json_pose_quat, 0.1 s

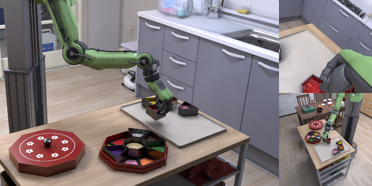R 556 -281 80, -8 14 -99, 83 -54 -14, 0, tips 15 39 124, 23 54 125, 6 54 125, -10 42 56. Base. Camera 560 -1768 788, -6 92 -39, 99 9 5
{"arm": {"position": [0.556, -0.281, 0.080], "rotation": [0.078, -0.878, -0.473, 0.001], "gripper": 0.000, "thumb": [0.015, 0.039, 0.124], "index": [0.023, 0.054, 0.125], "middle": [0.006, 0.054, 0.125], "ring": [-0.010, 0.042, 0.056]}, "base": [0.000, 0.000, 0.000]}

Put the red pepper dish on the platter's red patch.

{"arm": {"position": [0.549, -0.291, 0.100], "rotation": [0.078, -0.892, -0.446, -0.002], "thumb": [0.016, 0.048, 0.121], "index": [0.023, 0.051, 0.124], "middle": [0.006, 0.050, 0.123], "ring": [-0.010, 0.044, 0.055]}}
